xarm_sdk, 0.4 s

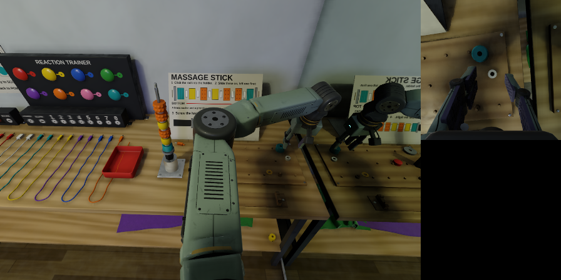R 868 -188 92, 25 5 -97, 4 -100 -4, 47. Base. Head 11 42. Camera 238 17 623, 73 15 -67, 20 -98 0
arm.set_servo_cartesian([868.4, -188.5, 92.0, -177.4, -14.3, 1.5])
arm.set_gripper_position(334)
base.move(0.0, 0.0, 0.0)
head.move(11.5, 41.7)

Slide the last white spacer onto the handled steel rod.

arm.set_servo_cartesian([870.5, -188.6, 56.3, -177.8, -14.8, 1.6])
head.move(11.4, 41.7)
